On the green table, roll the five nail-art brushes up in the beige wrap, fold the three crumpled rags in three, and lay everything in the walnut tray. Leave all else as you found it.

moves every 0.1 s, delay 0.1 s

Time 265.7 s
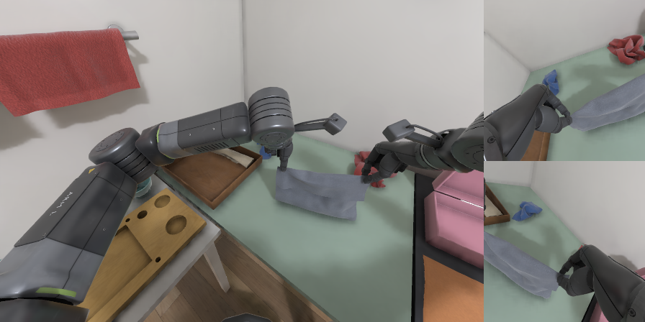C541 R577580323486599503524500597000t517540623i518554624m507545563r489543556l478542551e627567246 L527580337513599497477500403000t515463625i517449625m506455563r490457556l478458551e438553316 E512532

R504514520 L504514520
R505516521 L504517521
R504517521 L505517521
R504518521 L504518521
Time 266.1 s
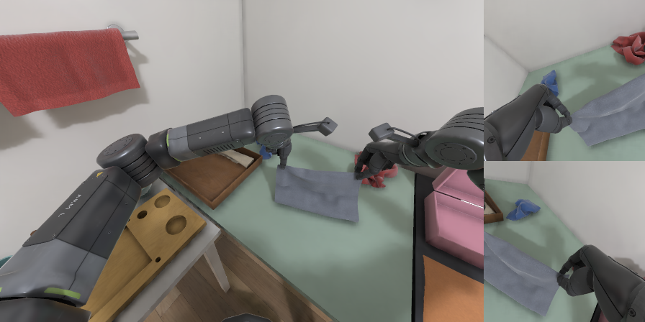C541 R579586331486599503524501597000t517540623i518554624m507545563r489543556l478542551e625570249 L529586345513599497476500403000t515463625i517449625m506455563r490457556l478458551e439557316 E512532

R505517521e495505506 L504517521
R504516520 L504516521
R504515519 L504515519
R503514516 L503514516
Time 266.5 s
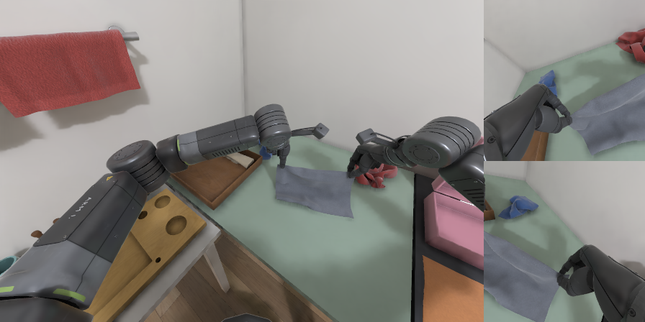C541 R581594340486599503524501597000t517540623i518554624m507545563r489543556l478542551e623573252 L531594354513599497477500403000t515463625i517449625m506455563r490457556l478458551e442561316 E512532

R503511515 L503511514
R502507511 L502508512
R501504508 L501505508
R500502504 L500502504
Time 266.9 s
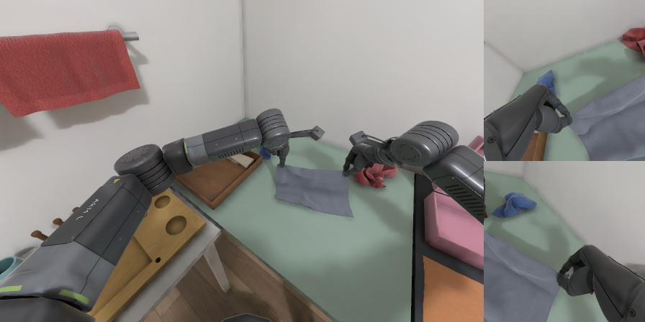C541 R582597344486599503524501597000t517540623i518554624m507545563r489543556l478542551e621574254 L532597359513599497476500403000t515463625i517449625m506455563r490457556l478458551e443562316 E512532

hold
hold
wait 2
R500499504 L500499504
R501499509 L501499509
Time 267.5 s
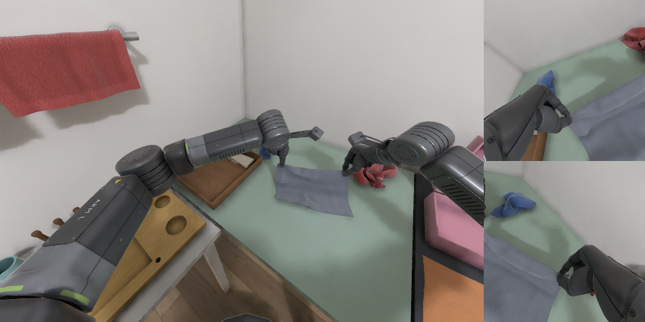C541 R583598345486599503524500597000t517540623i518554624m507545563r489543556l478542551e620575255 L532598359513599497477500403000t515463625i517449625m506455563r490457556l478458551e444563316 E512532

R502500513 L502500513e507496501
R502500514 L503500514
R502500513 L502500514
R502499512 L502500512
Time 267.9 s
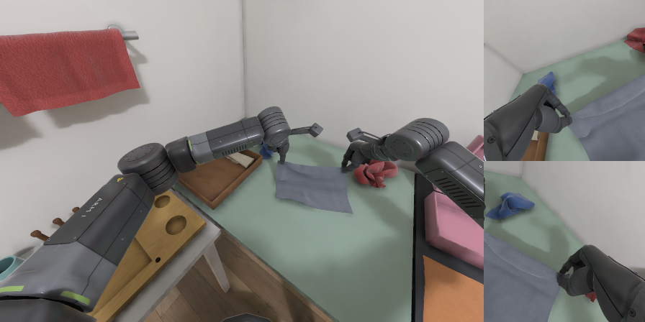C541 R584598350486599503524500597000t517540623i518554624m507545563r489543556l478542551e618574258 L534598364513599497477500403000t515463625i517449625m506455563r490457556l478458551e447561316 E512532

R501500508 L501500508
R500500505 L500500504
R500499502
L499499500
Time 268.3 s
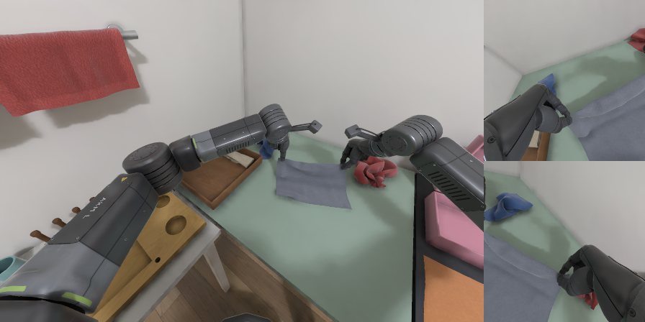C541 R584599354486599503524500597000t517540623i518554624m507545563r489543556l478542551e617575259 L534598368513599497476500403000t515463625i517449625m506455563r490457556l478458551e448561315 E512532

hold
hold
hold
R500499503 L500499504
R501499508 L501499509
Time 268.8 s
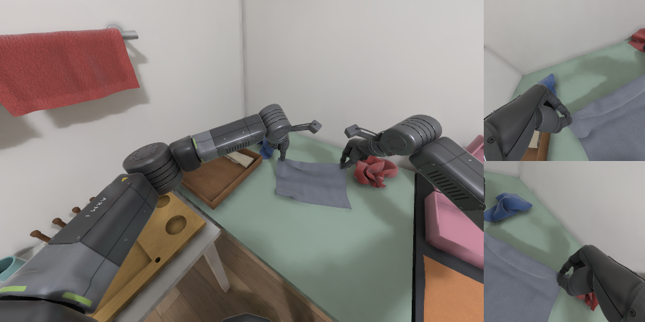C541 R585599354486599503524500597000t517540623i518554624m507545563r489543556l478542551e617575260 L534599368513599497477500403000t515463625i517449625m506455563r490457556l478458551e449561315 E512532

R502499513 L502499513
R503499515 L503499514
R503499514 L502499514
R502499512 L502498511
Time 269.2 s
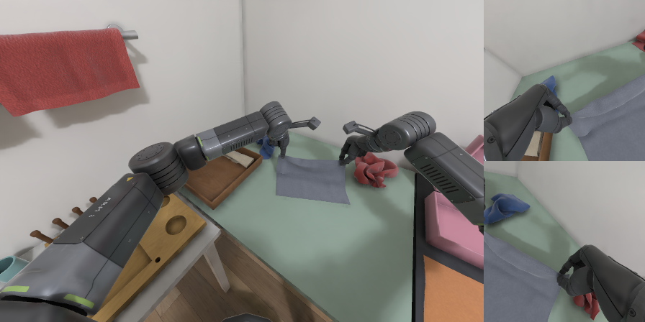C541 R586599359486599503524500597000t517540623i518554624m507545563r489543556l478542551e615574262 L536599373513599497477500403000t515463625i517449625m506455563r490457556l478458551e452561315 E512532

R501498508 L501498508
R500498504 L501498504
hold
L499499500
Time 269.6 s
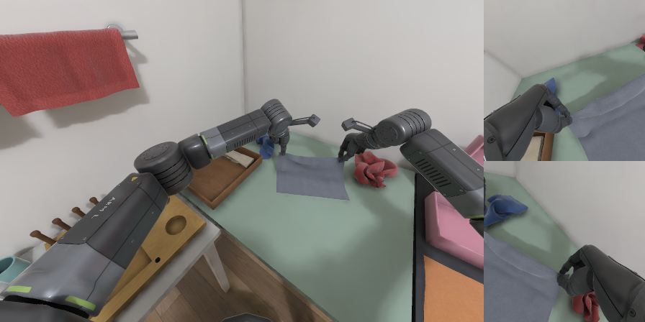C541 R587599362486599503524500597000t517540623i518554624m507545563r489543556l478542551e612574265 L536599376513599497477500403000t515463625i517449625m506455563r490457556l478458551e455561315 E512532

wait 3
R497498492 L496496489
R495498484e508499490 L494493479
R495498479 L492491473
R495497479501500500500 L493492474
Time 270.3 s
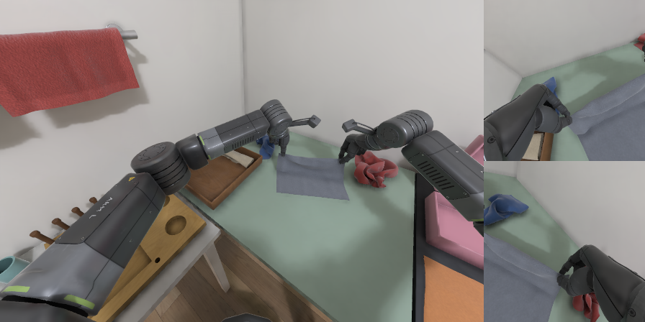C541 R586599359486599503524500597000t517540623i518554624m507545563r489543556l478542551e614574263 L536598373513599497477500403000t515463625i517449625m506455563r490457556l478458551e452561315 E512532

R496499481504500499500 L494494475503500499500
R496499483507500498500 L496496478507501498500e483501501
R496500480509500498500 L495500476510500498500
R495502477510500498500 L495503473510500498500
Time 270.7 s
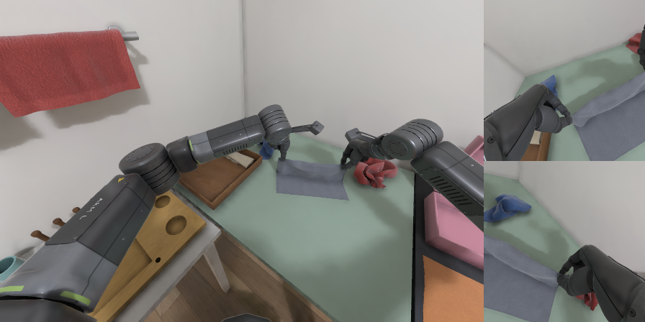C541 R585599353488599508524495597000t517540623i518555624m507545563r489543556l478542551e619575257 L534596364515599502477505403000t515463625i517449625m506455563r490457556l478458551e445562316 E512532

R495504476510500497500 L494506472510500497500
R495507477510499497500 L494508474510500497500
R496509479510499497500 L495511477510500497500
R497510481510500498500 L496512478510500498500
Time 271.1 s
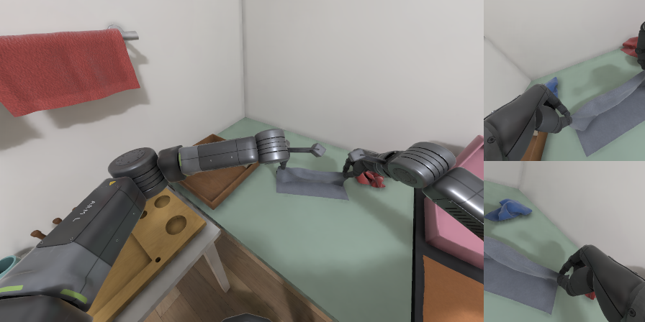C541 R583600345491597522523481595000t517540623i518555624m507545563r489543556l478542551e624578246 L532598354518597516477520405000t516462625i517449625m506455563r490457556l478458551e438565315 E512532

R497511483510500498500 L496514480510500498500e493511498
R497512484510500498500 L496514482510500498500
R497512486510500497500 L497515485510500497500
R497512488510500497500 L498515486510500497500
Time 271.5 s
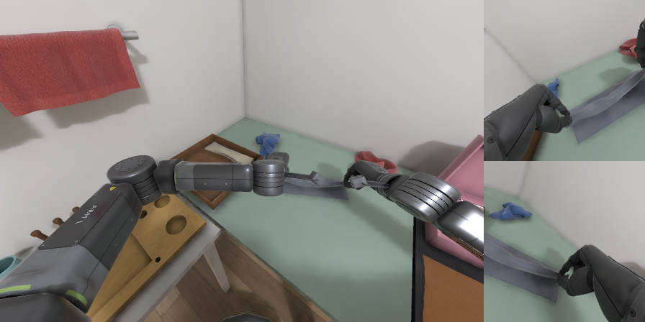C541 R583605338494594535523467592000t517540623i518555624m507545563r489543556l478542551e627581236 L531603347521593529478533408000t516462625i517449625m506455563r490457556l478458551e435570314 E512532

R497513489511500497500 L498516488510500497500
R498513490511500498500 L498515490510500498500
R499512491510500498500 L498515491510500498500
R498510493509500498500e499506487 L499513493510500498500
